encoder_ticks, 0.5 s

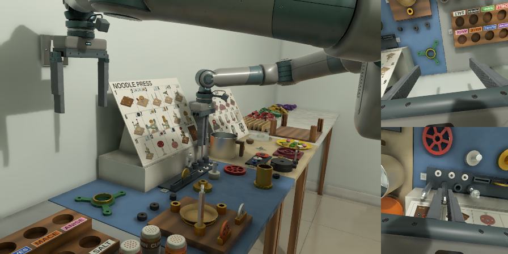R joints 71 45 -81 86 77 -85 44, 660 -320 107, 0 0 -100, 5 100 0, 13. L joints 97 28 -92 66 -85 93 -144, 753 225 312, 0 0 -100, 4 100 0, 128. Torso joints 791. Base. Camera 151 808 449, 44 -87 -22, -89 -46 5
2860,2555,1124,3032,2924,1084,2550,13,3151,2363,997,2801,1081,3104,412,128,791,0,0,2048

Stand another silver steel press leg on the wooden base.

2894,2530,1120,3163,2938,1032,2702,0,3152,2363,997,2800,1081,3105,412,128,790,0,0,2048
